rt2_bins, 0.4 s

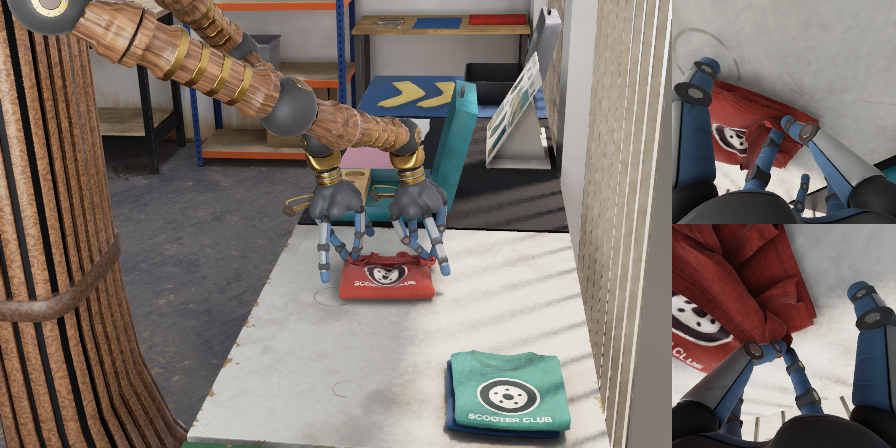R 656 297 45, 21 0 -98, 92 35 19, 0, tips 0 -8 180, 117 0 177, 0 9 183, -117 0 176. L 472 283 45, 21 -1 -98, -92 34 -20, 0, tips 0 7 182, 117 0 176, -1 -11 183, -117 0 176. Base. Camera 716 -1584 911, -13 91 -39, 99 13 -3

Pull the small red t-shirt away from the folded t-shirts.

0 128 128 128 128 128 128 214 128 97 140 145 128 116 128 170 147 111 128 117 128 128 128 128 128 128 213 128 163 140 145 128 116 128 87 147 110 128 116 128 128 128
